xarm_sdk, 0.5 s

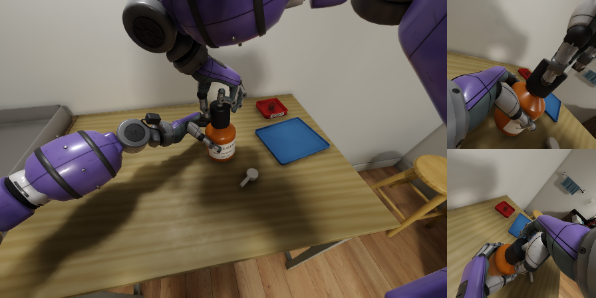R 532 -105 159, 0 0 -100, 17 -99 0, 52, tips 7 11 124, 25 76 125, 6 80 126, -10 41 58. L 535 -104 68, -37 -84 -41, -91 40 -1, 78, tips 15 6 125, 21 -87 126, 4 -88 126, -13 -87 122. Base. Head -15 48. Camera 184 -20 410, 64 -17 -74, -26 -97 0
right.set_servo_cartesian([531.6, -104.9, 158.7, 179.8, -0.2, 9.6])
right.set_gripper_position(465)
right.move_thumb(6.8, 10.9, 123.6)
right.move_index(25.3, 76.5, 125.4)
right.move_middle(5.6, 80.3, 125.7)
right.move_ring(-9.9, 41.5, 57.7)
left.set_servo_cartesian([535.0, -103.9, 68.0, -178.7, -66.1, -115.1])
left.set_gripper_position(695)
left.move_thumb(15.5, 6.1, 124.7)
left.move_index(21.2, -87.0, 125.7)
left.move_middle(4.5, -87.7, 126.2)
left.move_ring(-12.8, -87.2, 122.1)
base.move(0.0, 0.0, 0.0)
head.move(-14.9, 48.2)

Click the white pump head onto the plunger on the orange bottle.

right.set_servo_cartesian([531.5, -104.9, 212.8, 179.9, 0.0, 27.0])
right.set_gripper_position(508)
right.move_thumb(14.5, 10.6, 124.2)
right.move_index(24.2, 83.7, 125.3)
right.move_middle(6.7, 82.8, 125.7)
right.move_ring(-9.9, 40.1, 65.2)
left.set_servo_cartesian([535.8, -103.3, 65.0, -180.1, -66.2, -113.5])
left.set_gripper_position(565)
left.move_thumb(15.4, -20.4, 127.6)
left.move_index(20.5, -67.8, 124.0)
left.move_middle(4.2, -77.5, 124.0)
left.move_ring(-11.9, -83.0, 121.8)
